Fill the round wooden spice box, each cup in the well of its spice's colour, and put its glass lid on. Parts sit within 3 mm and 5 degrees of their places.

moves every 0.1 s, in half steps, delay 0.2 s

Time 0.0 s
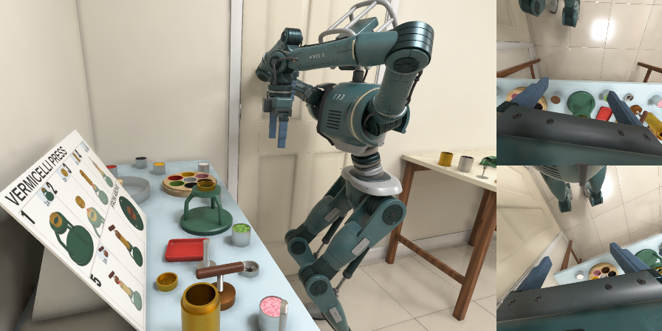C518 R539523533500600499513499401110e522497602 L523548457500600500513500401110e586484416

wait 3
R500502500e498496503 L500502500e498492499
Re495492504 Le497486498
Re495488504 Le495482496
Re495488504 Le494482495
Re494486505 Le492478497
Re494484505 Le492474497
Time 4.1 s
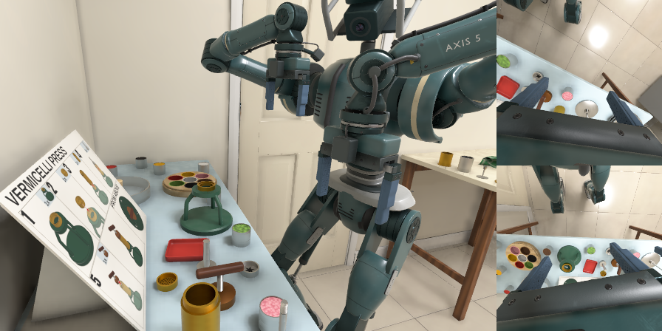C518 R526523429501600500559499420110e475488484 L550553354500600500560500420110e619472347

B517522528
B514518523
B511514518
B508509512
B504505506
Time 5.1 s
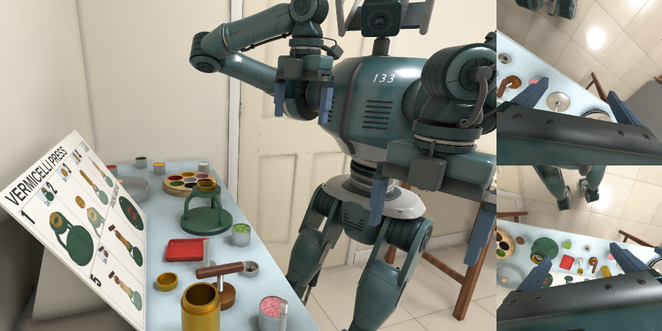C518 R530523409501600500567499426110e474488455 L561553337500600500568500426110e632472335

hold
R495524481500512500460e504490501 L500500500
R489550459502526501460e506492492
R484570439502532501460e506512476
R483580431500532500465e507532465
R481586427500532500500e508540461
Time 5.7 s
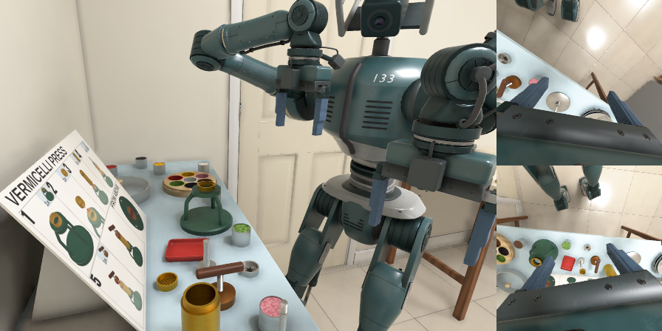C518 R528534399500600501553501415085e474488453 L561553337500600500568500426110e632472334

R482586425500532500500e511540460
R482586423497532500500
R482584423497532500500
R480582421499532502500e521556453
R480582421500534500500
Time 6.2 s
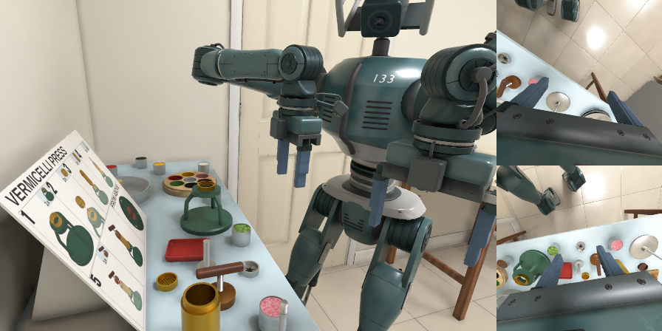C518 R523554382500600500529500404064e478499442 L561553337500600500568500426110e632472334

R481580420498534499500
R481578417497532500500
R479574413499532502500
R479570413499532502500
R482558423498532499500
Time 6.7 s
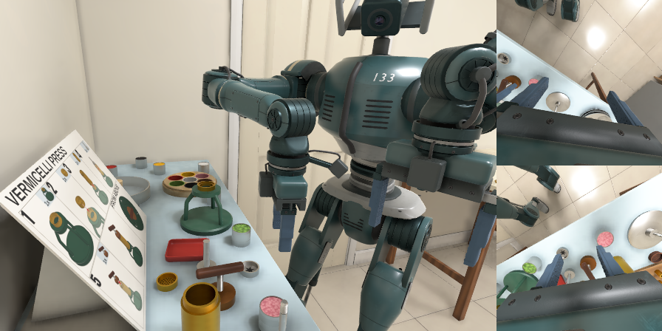C518 R518575361500600501500501400064e487512429 L561553337500600500568500426110e632472334

R487544439498530499500
R493528464497518500500
R498516486
R500508497
R500504500500502500500
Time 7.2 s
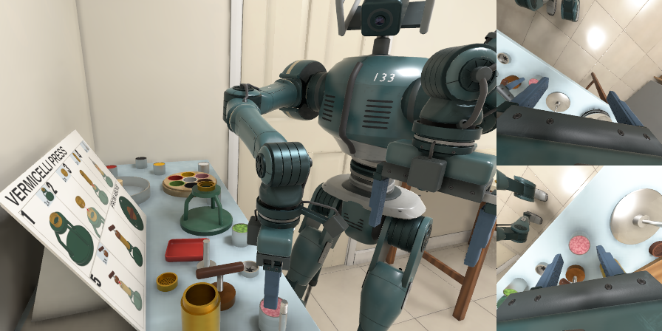C518 R515585348500600500480500402064e498519421 L561553337500600500568500426110e632472334

hold
R500500500500500500500
R500504500
R503532500
R504560498500500500492
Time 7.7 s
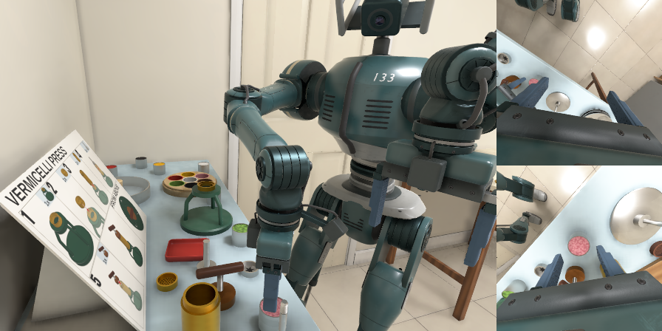C518 R515587348500600500480500402064e498519421 L561553337500600500568500426110e632472334

R504562498
R501546498
R500524500
hold
hold
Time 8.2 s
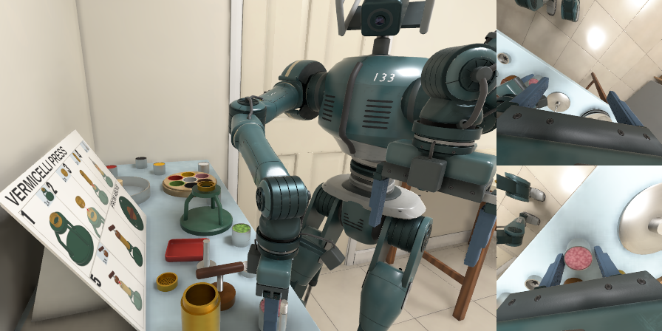C518 R515598348500600500480500402056e502526420 L561553337500600500568500426110e632472334

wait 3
R500500500500500500460
R500500500500500500460
R500500500500500500460
R500500500500500500460
R500500500500500500490
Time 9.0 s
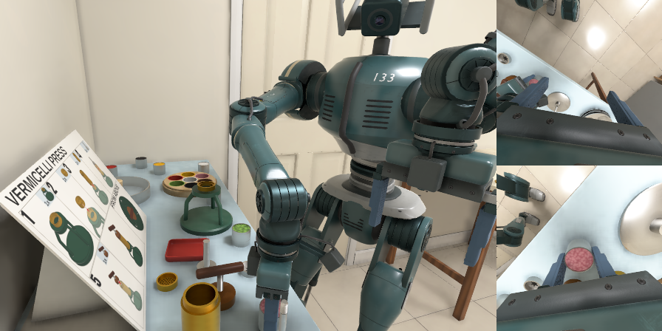C518 R515598348500600500480500402048e502526420 L561553337500600500568500426110e632472334

R500500500500500500490
R500478500500500500490
R500440500
R498406506
R498396516500502500500
R496402535
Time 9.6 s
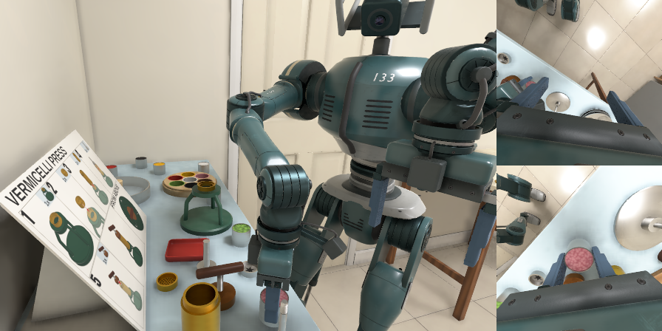C518 R515588348500600500480500402048e498520421 L561553337500600500568500426110e632472334

R492412559501502498500
R488430584501504498500
R486448600
R485468610
R485482615502502501500
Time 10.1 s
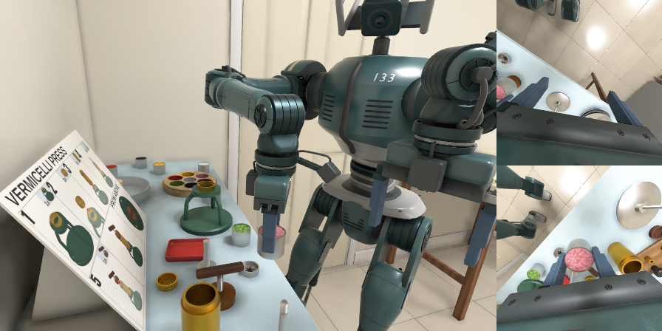C518 R513567365500600499478499403048e483508434 L561553337500600500568500426110e632472334

R482492615502504501500
R482498615501504498500
R480502614501504498500
R477502614
R476502613503502500500
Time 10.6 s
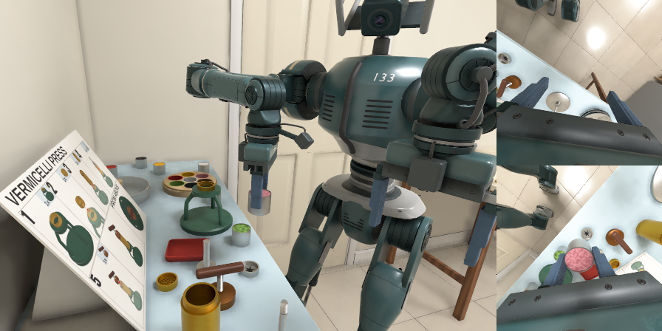C518 R508564394500600499475499403048e468506459 L561553337500600500568500426110e632472334

R473502613503504500500
R471502612
R470502614501502498500e500502627
R469500612501502498500e511498635
R465500610501504498500
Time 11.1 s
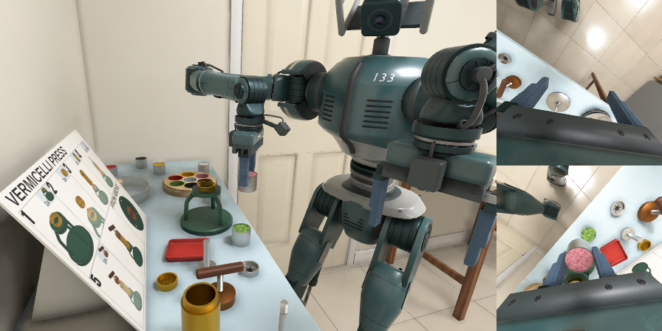C518 R500564427500600499473500404048e464506490 L561553337500600500568500426110e632472334

R461502609
R460502608502502501500
R458502607502504501500
R456500605
R454500606501502498500
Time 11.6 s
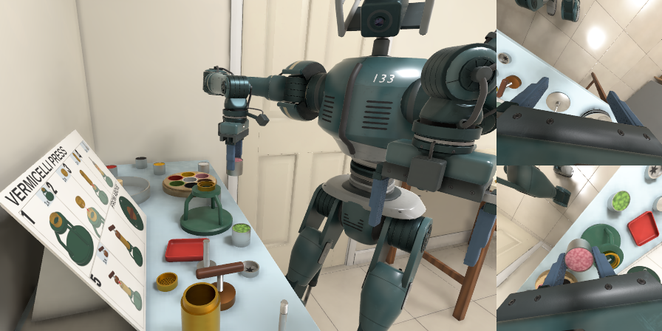C518 R491564452500600499470499405048e476510526 L561553337500600500568500426110e632472334

R452500604501502498500
R449500602500504500500
R447500601502504501500e594518565
R447504601e585518551
R446510600500502500500e574514535
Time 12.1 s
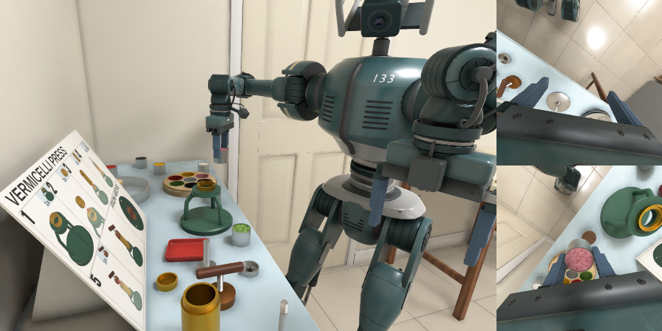C518 R476564482500600500467500405048e501514551 L561553337500600500568500426110e632472334

R445522597500504500500e565504530
R446534592e548502517
R451552583502502501500e534506511
R457572568
R470584548500502500500
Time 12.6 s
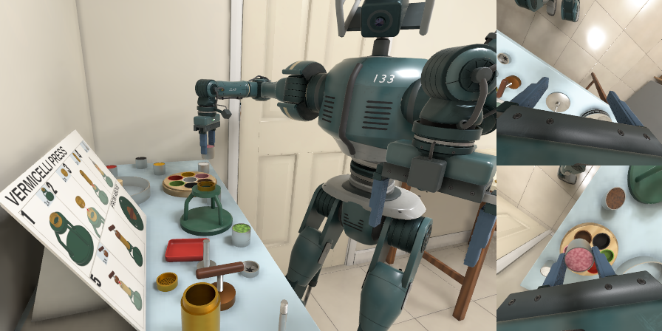C518 R463573506500600500465500406048e517516558 L561553337500600500568500426110e632471334

R483578525500504500500
R493558509
R499536502
R501516498e500508500
R501506498e500506500
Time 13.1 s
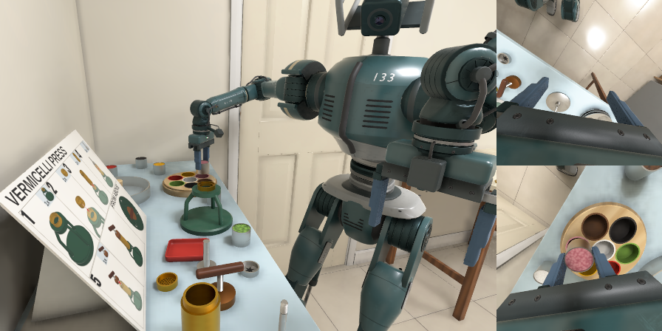C518 R460589512500600500463500407048e516515558 L561553337500600500568500426110e632472334

hold
R498498499
hold
hold
R499500504
R497500508
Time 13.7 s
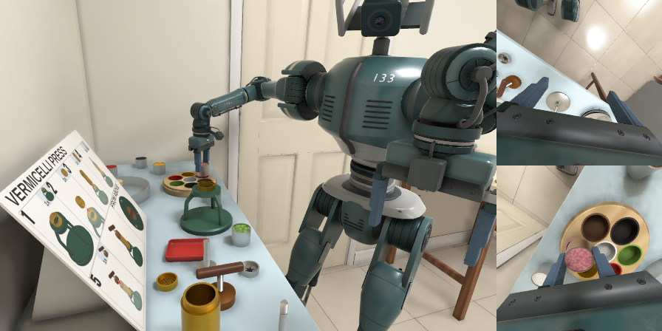C518 R460589512500600500463500407048e516515558 L561553337500600500568500426110e632472334

R497502508
R498504503
R500508500
R501514498
R501518498
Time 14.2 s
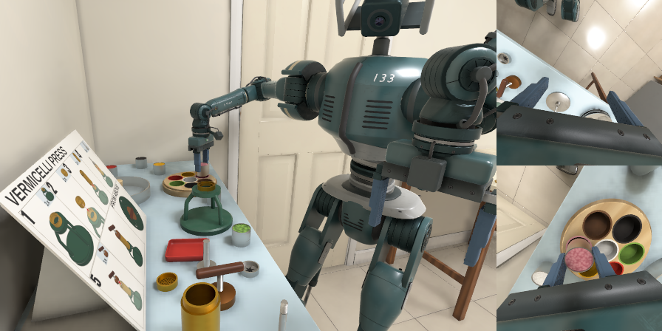C518 R459590513500600500463500407048e516515558 L561553337500600500568500426110e632472334

R500520500
R501520498
R501518498
hold
hold
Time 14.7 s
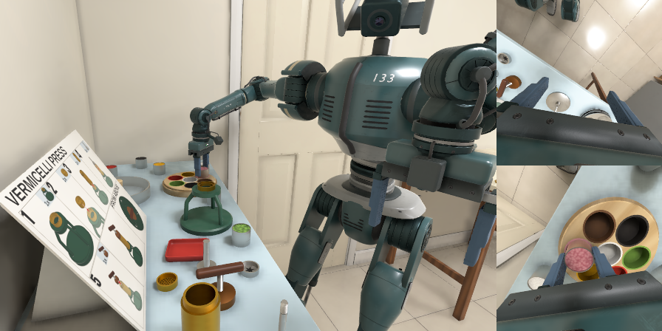C518 R459595513500600500463500407048e514515557 L561553337500600500568500426110e632472334

R501500498
hold
R501500498500500500510
R501500498500500500508
hold
hold
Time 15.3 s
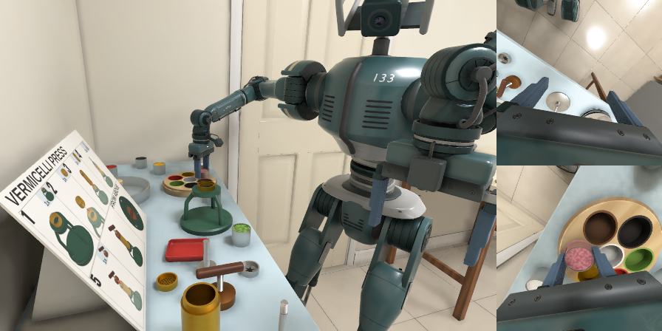C518 R459596513500600500463500407056e514515557 L561553337500600500568500426110e632472334

R499496502
R499472502e512506504
R500446500500500500509e516506505
R503422492500502500500e518502506
R508410481500506500500e512502504
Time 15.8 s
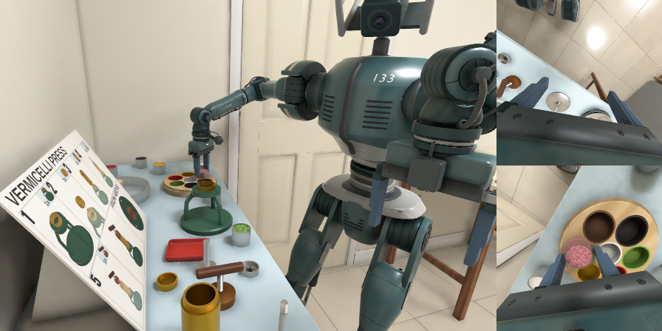C518 R459588513500600500463500407064e516516558 L561553337500600500568500426110e632472334

R516412459500506500500e497504498
R524422440501506498500
R531440420501506498500
R537458410500506500500
R540474402500506500500e436498471
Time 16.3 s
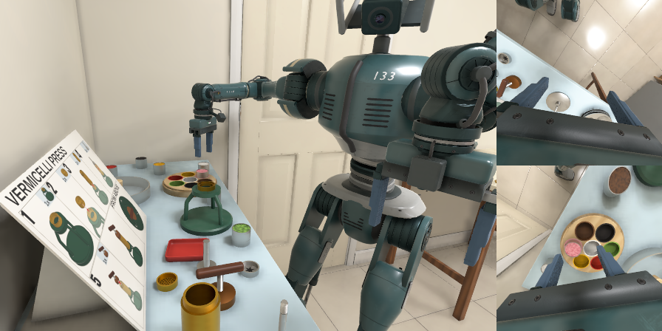C518 R464569500500600500459500409065e514515557 L561553337500600500568500426110e632471334

R540484399500506500500
R538492398500506500500
R540498399500506500500
R540500399498506499500
R541500398498506499500
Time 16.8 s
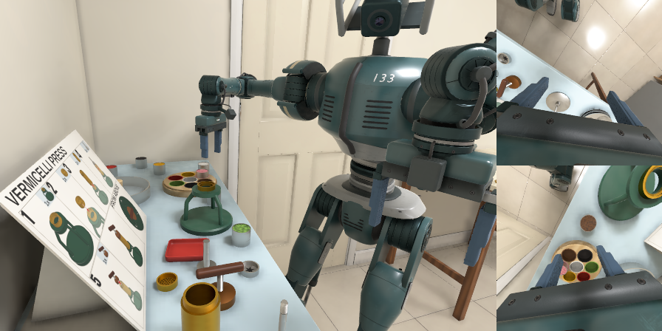C518 R476565471500600501453501411065e494513546 L561553337500600500568500426110e632472334

R540500399498506499500
R540500399500506500500
R538500398500506500500e429486389
R540502397497506500500e441480383
R540504397497506500500e452484379
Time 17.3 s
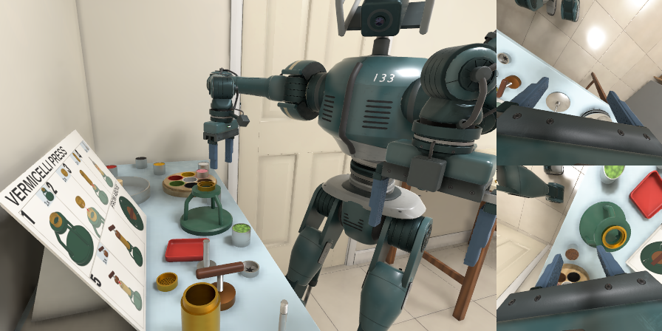C518 R485565447500600501449501414065e473509521 L561553337500600500568500426110e632472334

R540510399500508500500
R538524403500506500500
R535538406498506499500
R532558419498506499500
R526574437499506502500
